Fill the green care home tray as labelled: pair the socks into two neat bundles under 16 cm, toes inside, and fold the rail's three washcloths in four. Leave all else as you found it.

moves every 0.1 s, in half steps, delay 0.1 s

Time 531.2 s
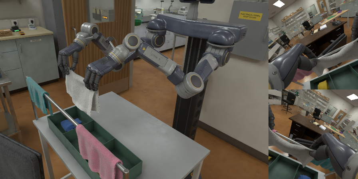C527 R424591465496594467430474434003t516536624i521553626m504554625r488552621l473549608e471607546 L457591432467594497569526567002t515462624i521446626m504445625r488453621l473450609e559592440

R553530530 L553530530
R551534528 L553534530
R550536527 L550538527
R546538525500500500500 L546538525498500499500
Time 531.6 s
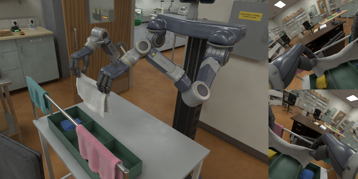C527 R435598472495594466431473433003t516536624i521553626m504554625r488552621l473549608e476618551 L468598439466594497569527567002t515462624i521446626m504445625r488453621l473450609e567600438

R543538522 L544538521
R541536518 L541538518
R541538516 L538540516e536534502
R540542513 L539542514e536534505
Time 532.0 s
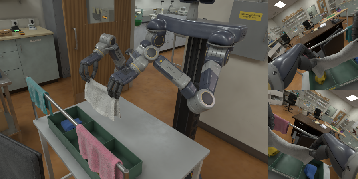C527 R444606477495594466431472434003t516536624i521553626m504554625r488552621l473549608e483627555 L477606443466594496569528567002t515462624i521446626m504445625r488453621l473450609e574610439

R540546513 L540544513e541540508
R540548513 L540548513e543542512
R538550513 L537550510e545542516
R536550509 L534552511e546542519
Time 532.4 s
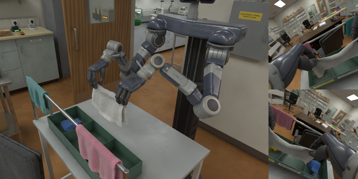C527 R453616479495594466431473434003t516536624i521553626m504554625r488552621l473549608e492636560 L486616446466594496569528567002t515462624i521446626m504445625r488453621l473450609e583618441

R534552508 L533554510e546542522
R531554508 L531554508e546540525
R528556506 L528554506
R524554505 L525554504
